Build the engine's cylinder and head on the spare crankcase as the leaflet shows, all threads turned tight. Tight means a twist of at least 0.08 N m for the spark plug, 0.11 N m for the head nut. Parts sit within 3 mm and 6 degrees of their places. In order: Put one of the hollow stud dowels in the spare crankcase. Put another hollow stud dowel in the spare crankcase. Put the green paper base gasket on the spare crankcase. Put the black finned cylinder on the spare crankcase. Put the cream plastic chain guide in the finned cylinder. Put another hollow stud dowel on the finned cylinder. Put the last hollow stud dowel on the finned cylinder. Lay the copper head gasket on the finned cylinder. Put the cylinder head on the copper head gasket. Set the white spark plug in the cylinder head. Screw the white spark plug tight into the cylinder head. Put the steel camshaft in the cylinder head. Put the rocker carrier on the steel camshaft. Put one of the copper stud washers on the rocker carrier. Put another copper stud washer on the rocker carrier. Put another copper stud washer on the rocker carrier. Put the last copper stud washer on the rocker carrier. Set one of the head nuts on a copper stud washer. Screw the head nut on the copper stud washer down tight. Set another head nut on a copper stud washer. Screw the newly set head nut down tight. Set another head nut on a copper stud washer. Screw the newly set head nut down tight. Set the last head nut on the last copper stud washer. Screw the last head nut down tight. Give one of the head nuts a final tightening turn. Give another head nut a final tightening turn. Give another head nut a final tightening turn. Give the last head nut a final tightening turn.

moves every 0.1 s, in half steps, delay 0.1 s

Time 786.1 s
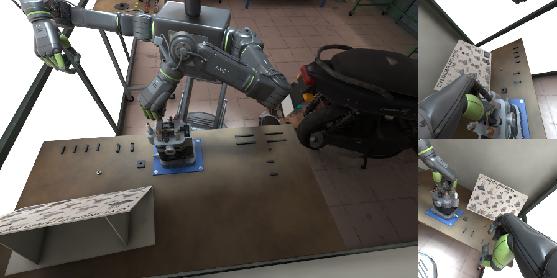C556 R396599384526596502512498401015t517526607i517568608m507543574r490540566l479539559e352596463 L460617353501600501581499559002t513466624i516444626m507455570r490458562l478460556e549601367

Lt501483496i503516495
hold
Lt504484497i499515495
Lt498499500i502500500
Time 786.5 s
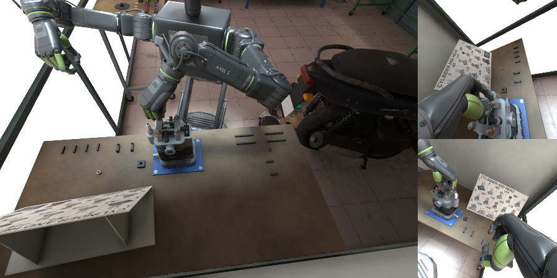C556 R396599384526596502512498401015t517526607i517568608m507543574r490540566l479539559e352596463 L461617353501600501581499559000t508463624i523447626m507455570r490458562l478460556e549601367

Lt496503500i504497500
Lt495504500i504496500
Lt499505500i501495500
Lt505506500i495494500
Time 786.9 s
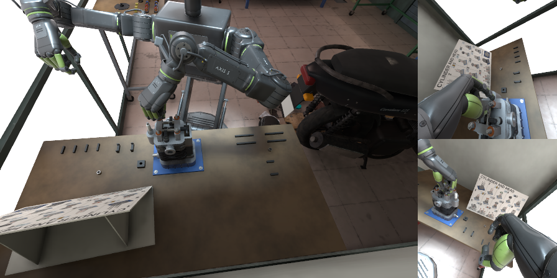C556 R396599384526596502512498401015t517526607i517568608m507543574r490540566l479539559e352596463 L461618353501600501581498559000t504464624i527445626m507455570r490458562l478460556e549601367

L502498503t511506500i490494500
Lt512504500i490496500
Lt508499500i494501500
Lt504491498i499509498
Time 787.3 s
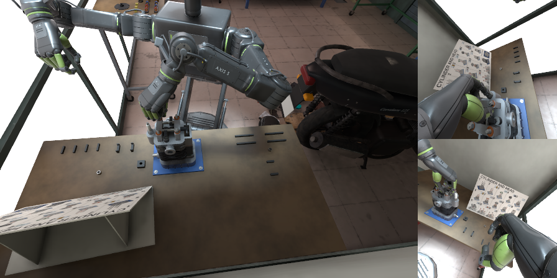C556 R396599384526596502512498401015t517526607i517568608m507543574r490540566l479539559e352596463 L461618353501600501581499559009t513470624i518439626m507455570r490458562l478460556e549601367

Lt501484497i501516496
Lt497485496i502517495
hold
Lt498485496
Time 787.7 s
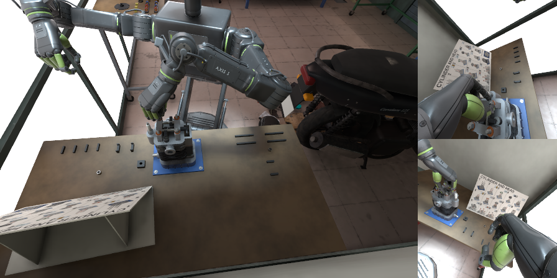C556 R396599384526596502512498401015t517526607i517568608m507543574r490540566l479539559e352596463 L460618353501600501581499559003t516467624i516443626m507455570r490458562l478460556e549601367

Li503516494
Lt500484495i504516494
Lt500483495
Lt500482495
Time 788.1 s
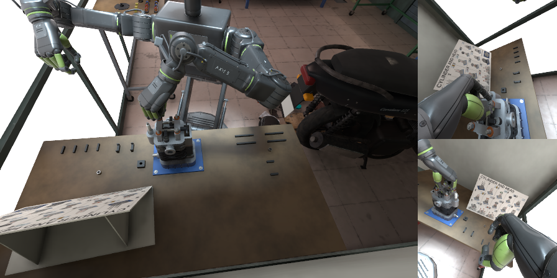C556 R396599384526596502512498401015t517526607i517568608m507543574r490540566l479539559e352596463 L460618353501600501581499559002t513466625i517443626m507455570r490458562l478460556e549601367

Li500516494
Lt503483496
Lt496497500i503503500
Lt495499500i505501500
